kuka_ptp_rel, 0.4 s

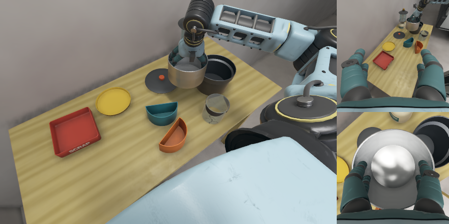R joints 55 78 -53 118 -114 88 -19, 466 -381 221, 28 -19 -94, -57 -82 0, 108, tips 18 -62 133, 19 62 134, -19 62 133, -19 -62 132. L joints -8 58 55 130 -58 89 -115, 350 279 450, 45 -76 -47, -87 -49 -5, 112, tips 19 66 131, 19 -66 131, -19 -66 131, -19 66 131. Torso joints 768. Base. Head -35 58. Camera 109 -40 634, 43 -30 -85, -57 -82 0

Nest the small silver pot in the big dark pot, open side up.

R: PTP_REL {A1 -2.01, A2 5.65, A3 0.79, A4 -10.36, A5 2.23, A6 -2.97, A7 0.87}
R: GRIP(111.7)
R: SET_thumb({thumb_x -0.1, thumb_y -2.5, thumb_z -3.1})
R: SET_index({index_x 0.0, index_y 2.4, index_z -3.7})
R: SET_middle({middle_x 0.0, middle_y 2.8, middle_z -3.0})
R: SET_ring({ring_x 0.0, ring_y -2.3, ring_z -2.0})
L: PTP_REL {A1 0.00, A2 0.03, A3 -0.06, A4 -0.05, A5 -0.02, A6 -0.03, A7 -0.04}
